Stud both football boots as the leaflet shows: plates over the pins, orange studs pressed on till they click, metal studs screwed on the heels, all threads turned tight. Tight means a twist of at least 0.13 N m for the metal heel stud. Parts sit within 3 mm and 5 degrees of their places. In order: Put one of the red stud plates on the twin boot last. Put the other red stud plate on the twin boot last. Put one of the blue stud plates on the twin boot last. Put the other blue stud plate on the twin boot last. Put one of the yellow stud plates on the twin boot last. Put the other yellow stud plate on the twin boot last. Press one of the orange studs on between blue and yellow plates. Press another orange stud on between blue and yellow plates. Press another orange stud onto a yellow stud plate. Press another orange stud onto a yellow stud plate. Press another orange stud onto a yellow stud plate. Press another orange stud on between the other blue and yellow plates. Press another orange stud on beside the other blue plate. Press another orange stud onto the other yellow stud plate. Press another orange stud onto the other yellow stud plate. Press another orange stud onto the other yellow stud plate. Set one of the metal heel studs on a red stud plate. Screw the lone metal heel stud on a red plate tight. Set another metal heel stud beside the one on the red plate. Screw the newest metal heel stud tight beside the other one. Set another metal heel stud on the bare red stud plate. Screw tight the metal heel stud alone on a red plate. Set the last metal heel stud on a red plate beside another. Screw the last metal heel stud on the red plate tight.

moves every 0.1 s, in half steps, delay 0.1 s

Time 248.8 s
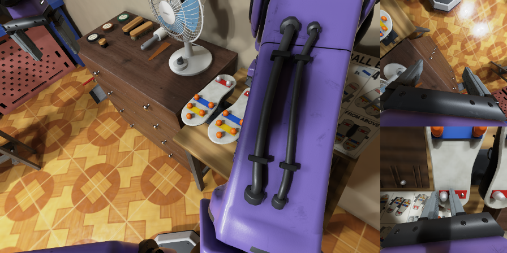C556 R542631362500600500405500530028e527522300 L404568360500600500401500489094e383507279

R500500500500348500500
R500498500500350500500
R500498500500350500500
R500500500500350500500
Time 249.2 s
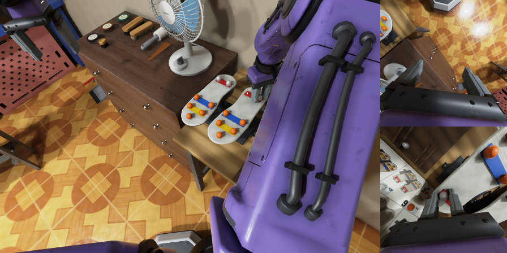C556 R542631362500600500413500450028e535524297 L403568360500600500401500489094e383507279

R500500500500350500500
R500500500500350500500e556528478
R500500500500350500500
R500500500500350500500
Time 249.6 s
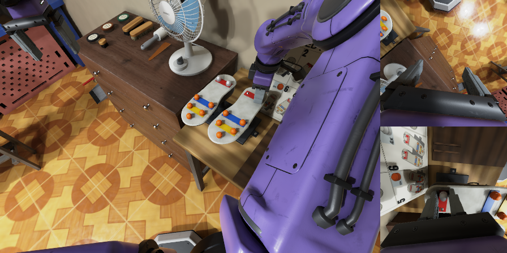C556 R542631362500600499478499402028e543528294 L404568360500600500401500489094e383507279

R500500500502350500500
R500500500502350500500
R500500500502348500500
R500498500500348498500
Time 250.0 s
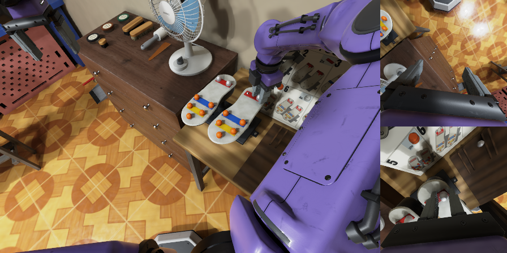C556 R542631362500600500557500418028e550533291 L404568360500600500401500489094e383507279

R500498500500374498500
R500500500500418500500
hold
hold
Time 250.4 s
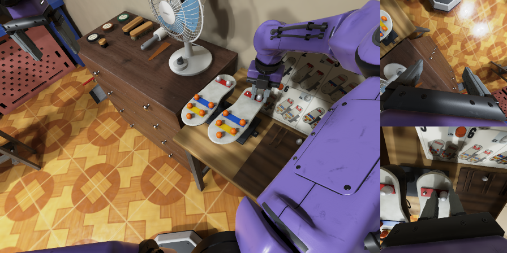C556 R542631362500600500595500468028e553536289 L404568360500600500401500489094e383507279

R500500500500496500472
hold
hold
hold
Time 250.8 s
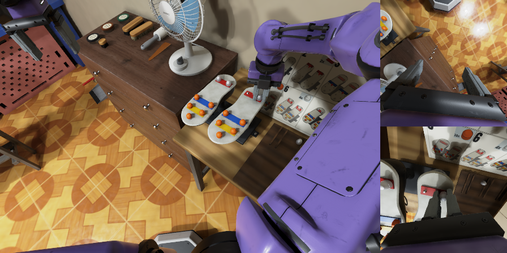C556 R542631363500600500596500471018e553536289 L404568360500600500401500489094e383507279

R500500500500524500500
R500500500500566500500e492490503
R500500500500606500500
R500500500500630500500
